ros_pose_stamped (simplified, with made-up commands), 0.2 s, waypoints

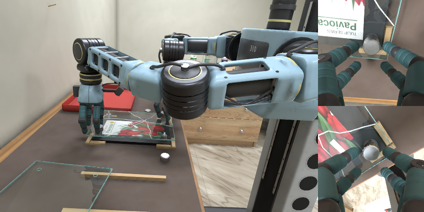R 344 -62 816, 0 0 -100, -61 -79 0, 33, tips 19 -25 131, 19 25 131, -19 24 131, -19 -24 131. L 578 64 816, 0 -1 -100, -8 100 -1, 33, tips 18 25 131, 19 -25 131, -19 -25 131, -19 24 131. Base. Camera 409 670 1118, -4 -94 -35, -100 2 7
right_pose: {position: {x: 0.3440, y: -0.0625, z: 0.8159}, orientation: {x: -0.946, y: 0.325, z: 0.001, w: 0.000}}
right_gripper: {position: 0.0333}
right_thumb: {thumb_x: 0.0189, thumb_y: -0.0246, thumb_z: 0.1306}
right_index: {index_x: 0.0186, index_y: 0.0249, index_z: 0.1313}
right_middle: {middle_x: -0.0186, middle_y: 0.0240, middle_z: 0.1311}
right_ring: {ring_x: -0.0186, ring_y: -0.0242, ring_z: 0.1310}
left_pose: {position: {x: 0.5784, y: 0.0639, z: 0.8159}, orientation: {x: -0.039, y: 0.999, z: -0.004, w: 0.001}}
left_gripper: {position: 0.0333}
left_thumb: {thumb_x: 0.0183, thumb_y: 0.0246, thumb_z: 0.1309}
left_index: {index_x: 0.0186, index_y: -0.0249, index_z: 0.1312}
left_middle: {middle_x: -0.0186, middle_y: -0.0245, middle_z: 0.1310}
left_ring: {ring_x: -0.0186, ring_y: 0.0242, ring_z: 0.1310}
base: {forward: 0.0000, left: 0.0000, turn_left: 0.000}

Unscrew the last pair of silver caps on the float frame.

right_pose: {position: {x: 0.3528, y: -0.0565, z: 0.8164}, orientation: {x: -0.803, y: 0.597, z: 0.002, w: 0.000}}
right_gripper: {position: 0.0335}
right_thumb: {thumb_x: 0.0189, thumb_y: -0.0244, thumb_z: 0.1306}
right_index: {index_x: 0.0186, index_y: 0.0254, index_z: 0.1313}
right_middle: {middle_x: -0.0186, middle_y: 0.0243, middle_z: 0.1311}
right_ring: {ring_x: -0.0186, ring_y: -0.0246, ring_z: 0.1311}
left_pose: {position: {x: 0.5758, y: 0.0537, z: 0.8152}, orientation: {x: 0.266, y: 0.964, z: 0.000, w: 0.002}}
left_gripper: {position: 0.0335}
left_thumb: {thumb_x: 0.0183, thumb_y: 0.0251, thumb_z: 0.1311}
left_index: {index_x: 0.0186, index_y: -0.0255, index_z: 0.1308}
left_middle: {middle_x: -0.0186, middle_y: -0.0239, middle_z: 0.1305}
left_ring: {ring_x: -0.0186, ring_y: 0.0245, ring_z: 0.1311}
base: {forward: -0.0001, left: 0.0001, turn_left: 0.000}
